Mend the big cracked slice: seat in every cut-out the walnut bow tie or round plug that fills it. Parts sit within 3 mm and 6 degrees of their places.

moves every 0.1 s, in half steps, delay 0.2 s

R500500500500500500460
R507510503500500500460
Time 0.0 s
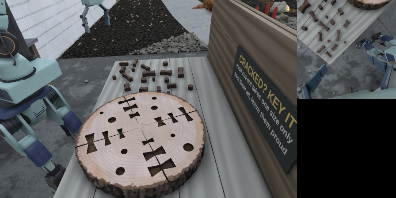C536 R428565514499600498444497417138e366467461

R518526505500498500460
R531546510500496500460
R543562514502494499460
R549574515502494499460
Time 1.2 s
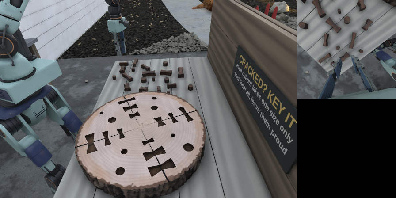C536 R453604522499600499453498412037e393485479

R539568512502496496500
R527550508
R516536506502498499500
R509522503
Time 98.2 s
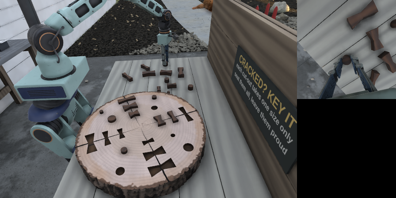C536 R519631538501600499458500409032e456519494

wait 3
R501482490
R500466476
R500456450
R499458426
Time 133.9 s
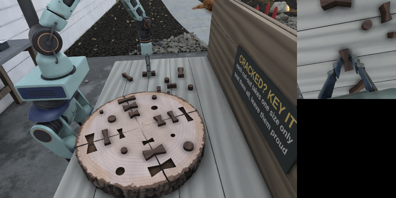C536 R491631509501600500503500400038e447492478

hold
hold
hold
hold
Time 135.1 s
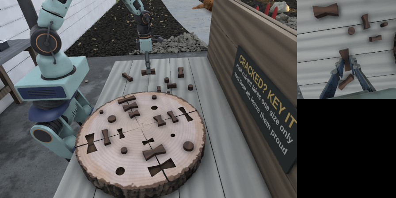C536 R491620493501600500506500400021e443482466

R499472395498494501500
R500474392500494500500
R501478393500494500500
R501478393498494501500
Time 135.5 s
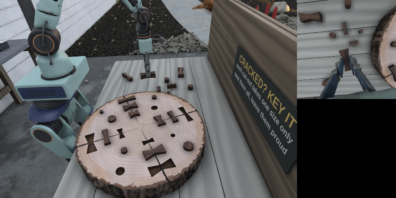C536 R490613469501600500510500401021e438475452

R501480391498494501500
R501482391498494501500
R501482391498494501500
R501482391499494498500
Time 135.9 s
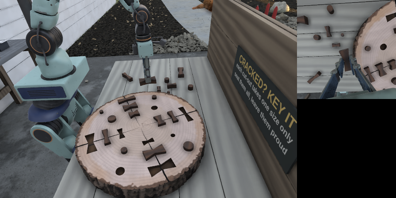C536 R490608446501600501515501401021e433472441

R501486391500494500500
R503488390498494501500
R504488391498494501500
R505488388497492499500
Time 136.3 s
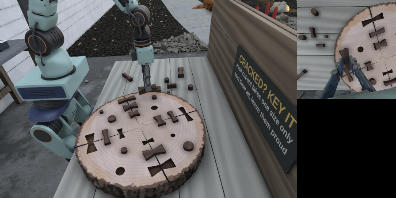C536 R490605425501600501519501402021e431471431

R503490390499492498500
R504494391500494500500
R505496388498494501500
R506496390497494499500e516520460
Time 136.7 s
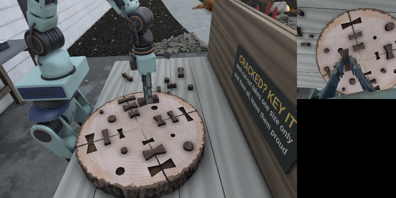C536 R491602398501600501525500403021e432472422

R505498388499494498500e519524456
R506502390499494498500
R509506388499494498500
R511510391499494498500
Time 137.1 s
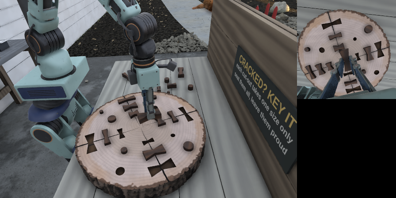C536 R492601373500600501530501404021e435477412

R512518393498494501500
R515526396498494501500
R517534418499494498500
R518536447
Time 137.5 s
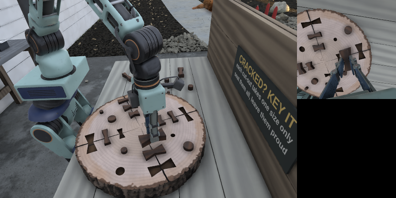C536 R494603349500600501534501406021e440487399

R515530473
R512524489497500499500
R508514497
R504506499
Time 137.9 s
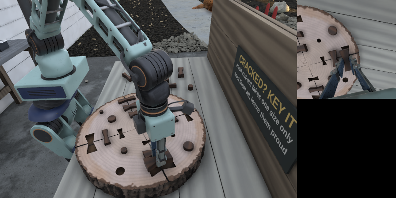C536 R497611336500600501537501407021e444497390

hold
hold
R498500501
hold
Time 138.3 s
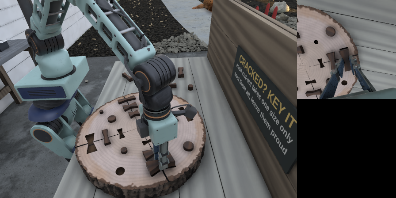C536 R498613335500600500537500407021e445499389

hold
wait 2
R504504502
R507510503
R506512501
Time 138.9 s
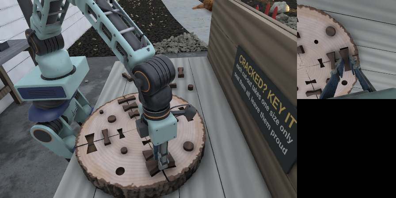C536 R498613335500600500537500407021e445498389

R501510502
R498512501
R500516500
R500520500
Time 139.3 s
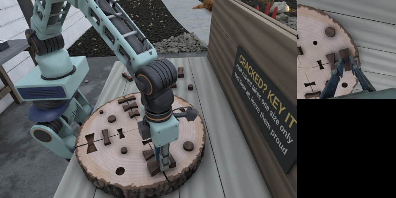C536 R499615336500600500537500407021e446500389

R500518500
R500506500
R500502500
hold
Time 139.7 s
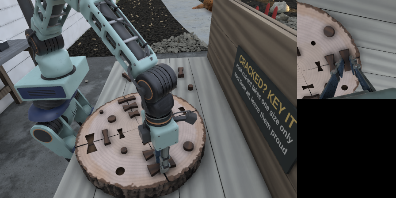C536 R499618336500600500537500407021e447501388

hold
R500502500498500501511
hold
hold
hold
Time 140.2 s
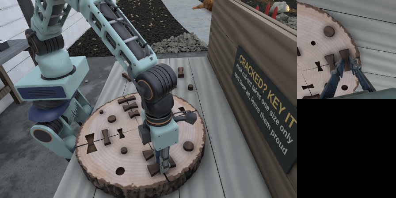C536 R499618336500600500537500407023e447501388

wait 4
R499500498
hold
hold
hold
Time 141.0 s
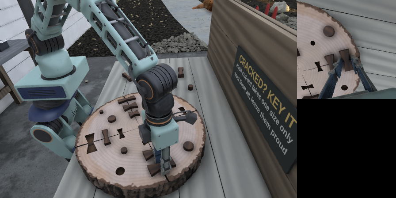C536 R499618336500600499537500407032e447501389

R497482507
R495464518
R489454544500498500500
R482456570500496500540
R480464588500496500540
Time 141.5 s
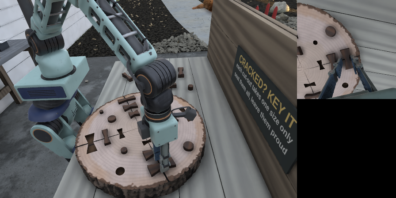C536 R498616336500600499537499407032e446498390

R477474598500496500540
R474484602501496502540
R474490604503496501540
R473494607503496501537
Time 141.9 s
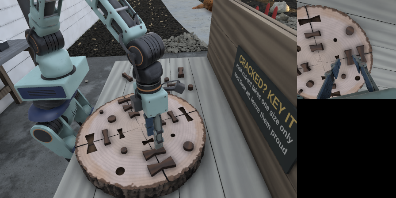C536 R495607352501600499539499408049e440485402

R473496603501496502500
R474500604501496502500
R474502604
R474502602501496502500
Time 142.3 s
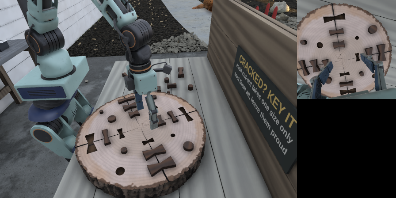C536 R488605378501600499542499409106e434476414

R474504604
R474506602502496499500
R474508604502496499500
R472510606501496502500
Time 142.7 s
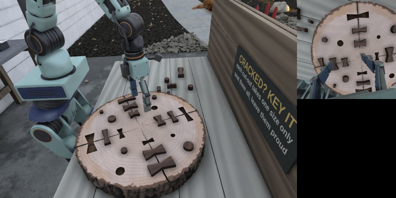C536 R483606401501600499544499410106e428470424

R474510604501496502500
R475512603503496501500
R474512604503496501500
R474514602500496500500
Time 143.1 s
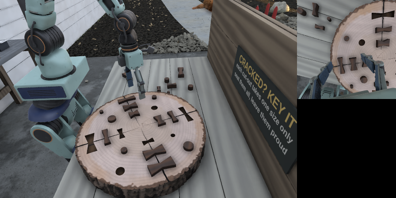C536 R477608424501600499547499412106e424468433

R474516604500496500500
R474516602503496501500
R473516600503496501500
R473518600503496501500
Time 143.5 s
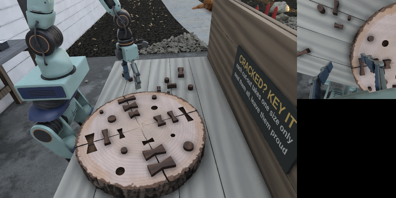C536 R471611447502600499549498413106e424467441

R474520604501496502500
R475522603500496500500
R475524603502496499500
R474526602502496499500
